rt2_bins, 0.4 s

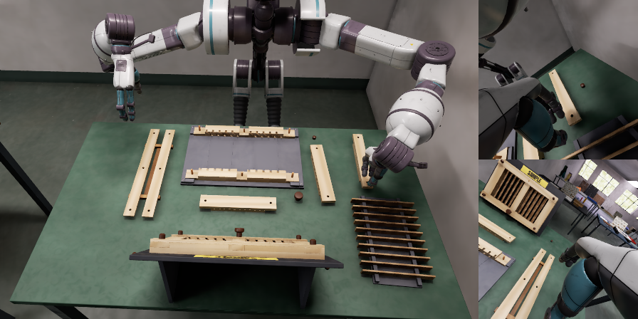R 501 -459 279, 0 0 -100, 100 0 0, 119, tips 21 -14 152, 30 130 154, 6 130 155. L 672 389 102, 8 -1 -100, 100 -4 9, 23, tips 22 -35 153, 33 -79 154, 9 -79 154. Base. Camera 1409 -53 1055, -64 -2 -76, -3 100 0

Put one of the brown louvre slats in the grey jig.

0 128 128 128 128 128 128 0 128 128 128 128 128 128 128 128 128 158 167 105 128 110 126 233 128 126 128 128 130 128 128 130 128 128 128 128
